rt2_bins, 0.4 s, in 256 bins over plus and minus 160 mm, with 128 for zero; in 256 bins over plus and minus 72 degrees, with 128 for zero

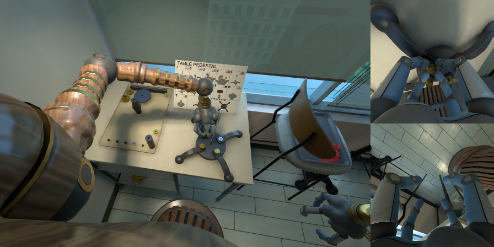R 304 -500 933, 0 0 -100, 0 100 0, 80, tips 0 -50 179, 50 0 179, 0 50 179, -50 0 179. L 563 46 929, -23 -20 -95, 74 -68 -3, 30, tips 0 25 179, 23 0 177, -1 -25 178, -25 -1 179. Base. Camera 102 19 1702, 52 17 -84, 31 -95 0

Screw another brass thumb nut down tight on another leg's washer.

0 128 128 128 128 128 128 151 128 128 128 128 128 128 128 128 128 128 128 128 129 129 135 138 135 166 213 128 129 128 128 128 129 129 128 129 128 129 128 128 128 128
